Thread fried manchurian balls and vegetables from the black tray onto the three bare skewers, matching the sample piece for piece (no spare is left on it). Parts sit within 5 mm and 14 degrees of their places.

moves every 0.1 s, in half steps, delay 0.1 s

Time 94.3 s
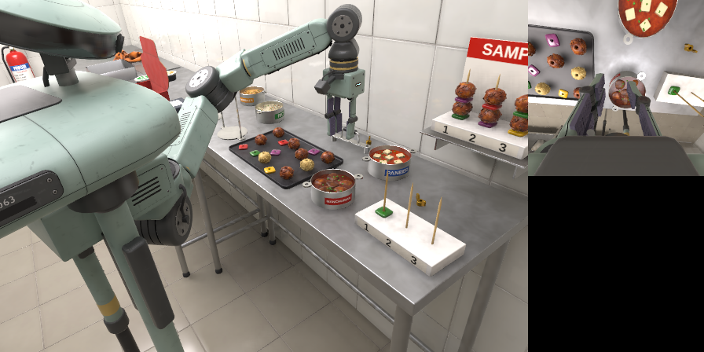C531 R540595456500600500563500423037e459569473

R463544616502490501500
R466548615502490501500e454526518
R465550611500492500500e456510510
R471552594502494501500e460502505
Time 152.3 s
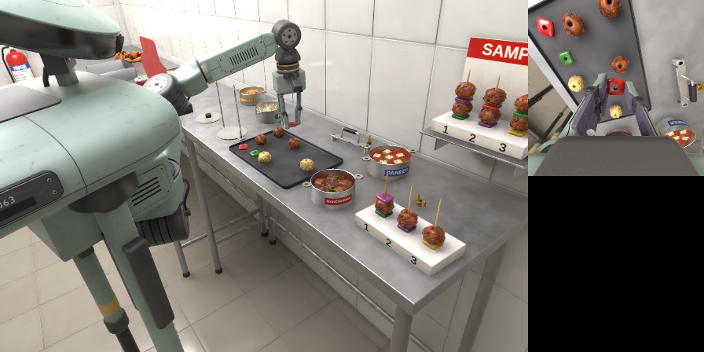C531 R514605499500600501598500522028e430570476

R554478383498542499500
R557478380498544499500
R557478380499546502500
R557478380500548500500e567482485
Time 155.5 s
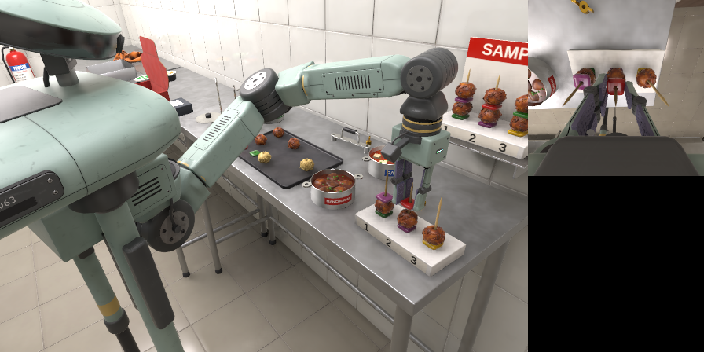C531 R564608393500600500551500414028e496567449

R500510500
R500504500500500500509
hold
hold
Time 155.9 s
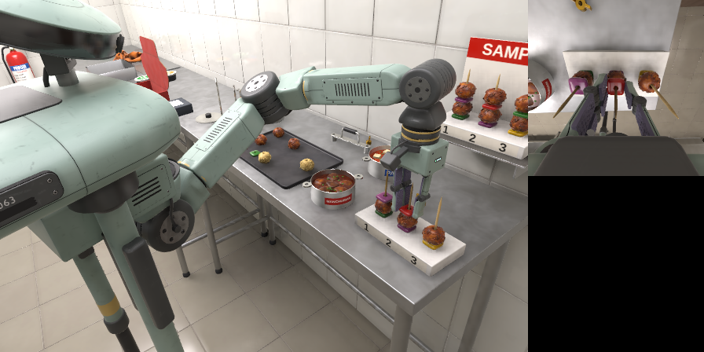C531 R564611394500600500551500414028e496569450

hold
hold
hold
R500482500
R500460500500500500504
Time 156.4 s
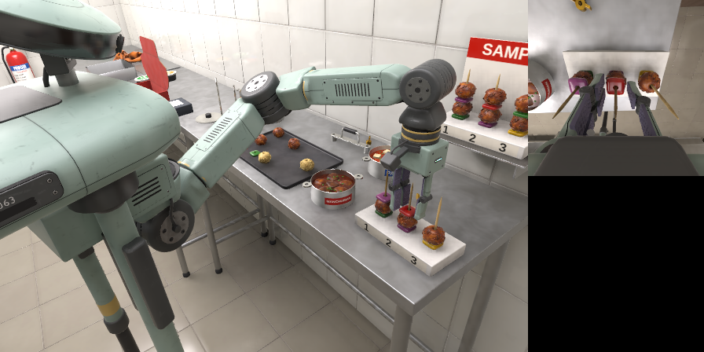C531 R564611394500600500551500414037e496569450

R500424500
R499402502
R492396510
R481412525
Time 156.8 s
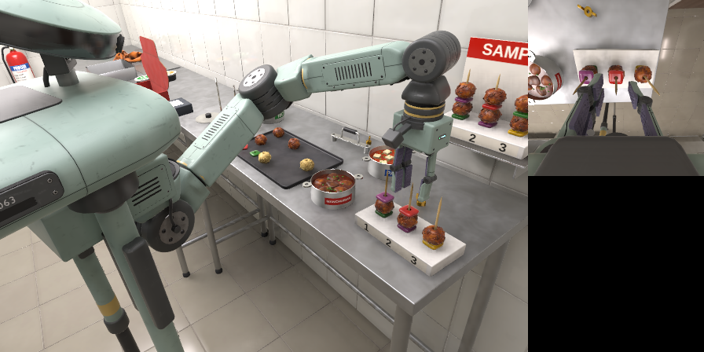C531 R564597394500600500551500414041e496563446

R457450555500498500500
R438488586
R425516605500496500500
R420524606e406518581
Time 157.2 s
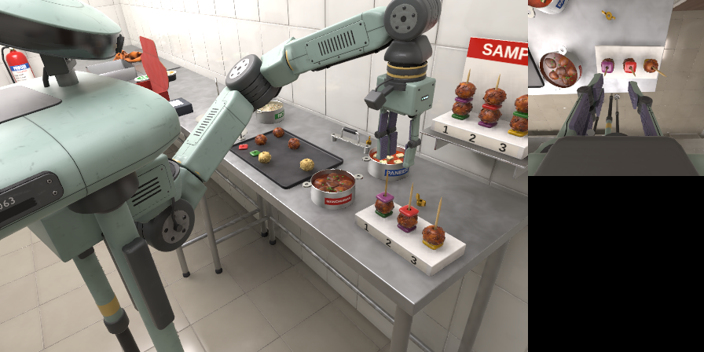C531 R556585404501600500552500415041e487559451

R418528607501496503500e399522575
R420528607e400530567
R419530609499496502500
R420528607499496502500
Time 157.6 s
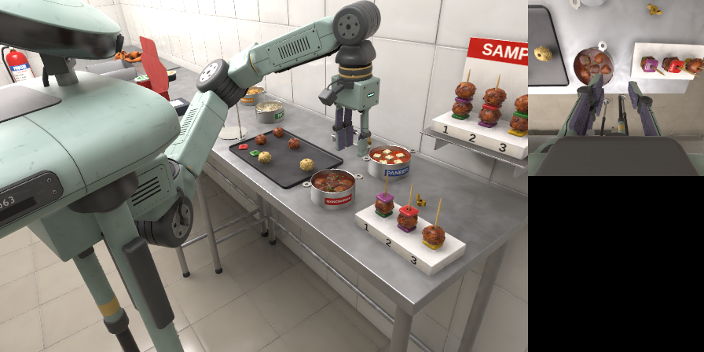C531 R539591426501600500554500416041e467564467

R417528609501496503500e391530540
R420528607501496503500e383512525
R420528607e384514516
R420528607500496500500e384506504
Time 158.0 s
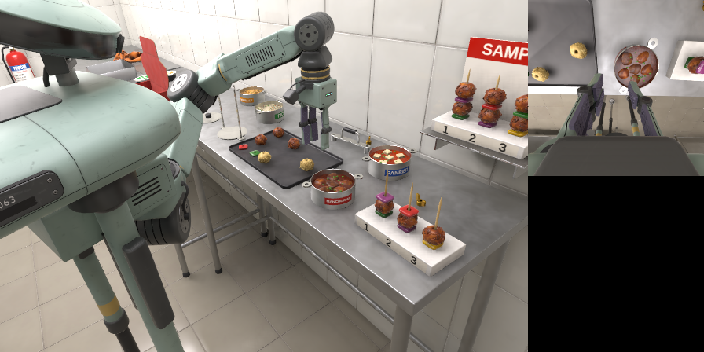C531 R523596448500600500557500418041e444570476

R420528607500496500500e395512497
R420526607501496503500e400504488
R420526606501496503500e410506485
R420524606e422514487
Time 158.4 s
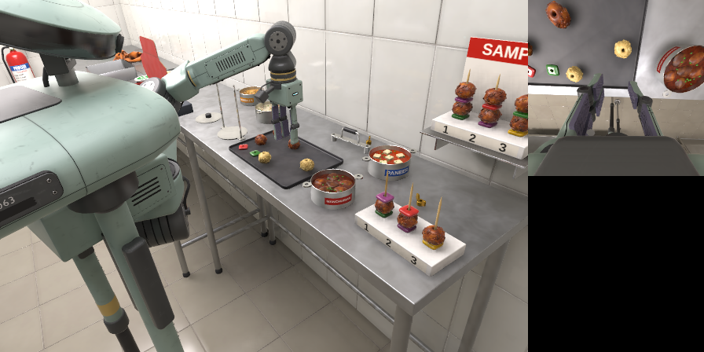C531 R506602470500600500559499419041e421573475

R419528609500496500500e431528491
R424530602e444528491
R435538587502498501500e448510484
R450544565e460506486
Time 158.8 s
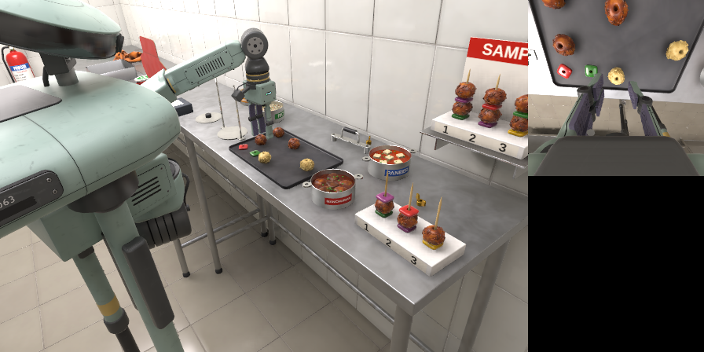C531 R489608492500600499561499420041e406577473

R472542537e477510494
R490538518
R501524503
R501510498
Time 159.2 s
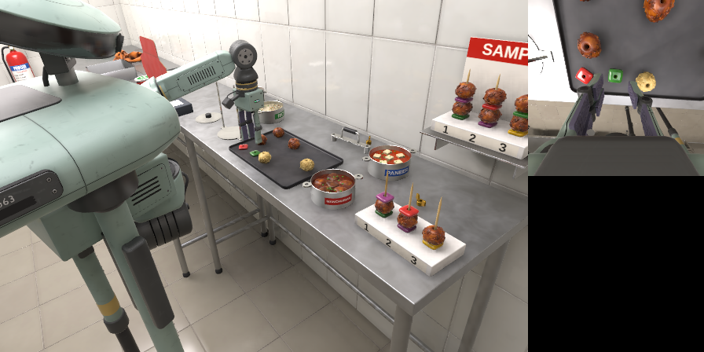C531 R482616502500600500561500421041e400580471

hold
R500500500500498500500
hold
hold
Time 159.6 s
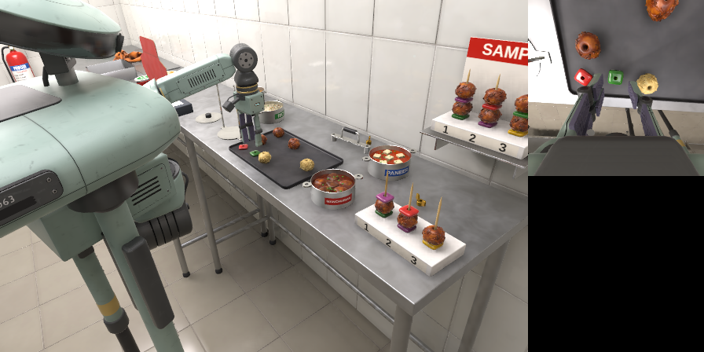C531 R482618502500600500561500421041e400580471

R502514501500510500497
R501528503500520500500
R499540502500516500500
R500540500
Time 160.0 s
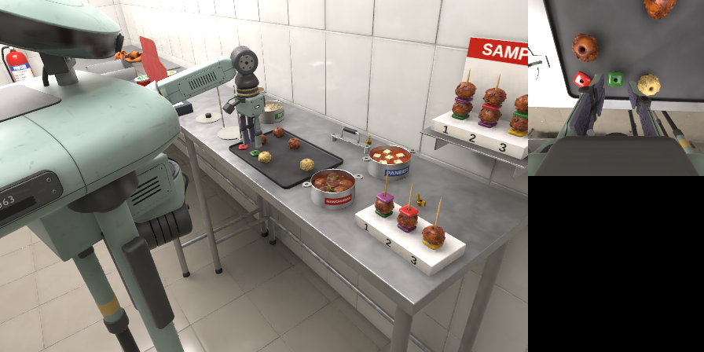C531 R482621502500600500556500417038e400582472

R501532498
R500520500
R499512502
R500506500500500500487
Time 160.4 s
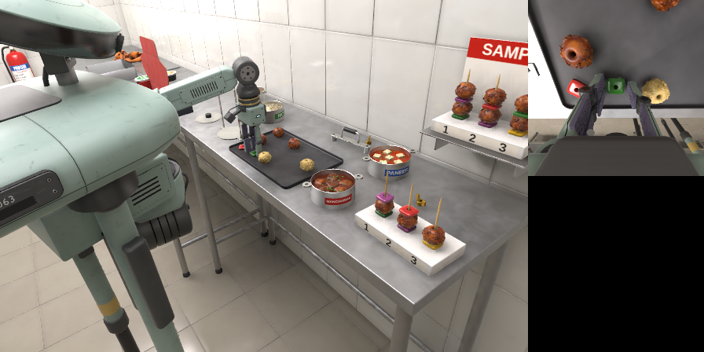C531 R482627502500600500554500416038e399586473

R500500500
hold
hold
hold
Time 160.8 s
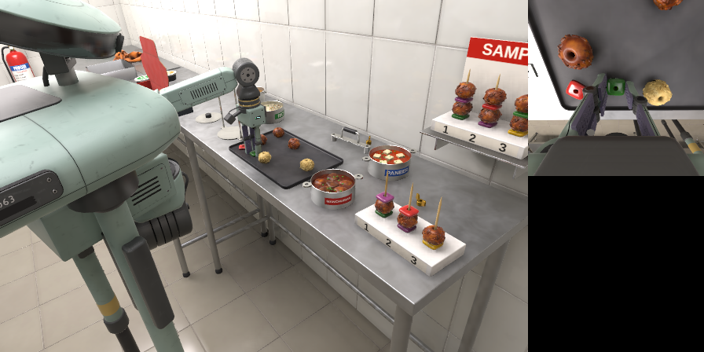C531 R482628502500600500554500416029e399586473

hold
R500498500
R500484500
R501464496
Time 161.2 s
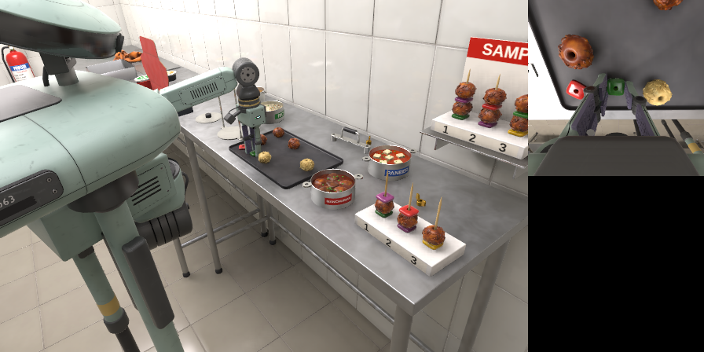C531 R482627502500600500554500416028e399586473

R513436481
R528418463
R548422436
R562438414e547450500
